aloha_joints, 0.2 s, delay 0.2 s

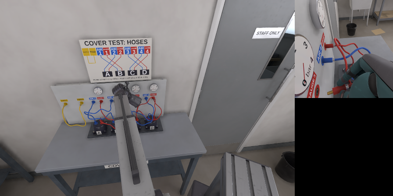R joints 49 95 150 -36 -82 137, 422 -613 1077, 33 -53 -79, -95 -20 -26, 0, tips 7 42 121, 23 58 122, 6 33 70, -8 29 63, -17 29 65. Torso joints 699. Base. Head -64 35. Camera -9 90 1696, 35 -74 -58, -90 -43 0
[0.852, 1.660, 0.150, -0.635, -1.440, 2.383, 0.00, 0.007, 0.042, 0.121, 0.023, 0.058, 0.122, 0.006, 0.033, 0.070, -0.008, 0.029, 0.063, -0.017, 0.029, 0.065, 0.699, 0.000, 0.000, 0.000, -1.123, 0.615]

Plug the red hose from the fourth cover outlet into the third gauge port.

[0.827, 1.645, 0.162, -0.708, -1.488, 2.490, 0.00, 0.018, 0.063, 0.112, 0.020, 0.040, 0.115, 0.007, 0.033, 0.069, -0.009, 0.029, 0.063, -0.015, 0.030, 0.065, 0.699, 0.000, 0.000, 0.000, -1.123, 0.615]
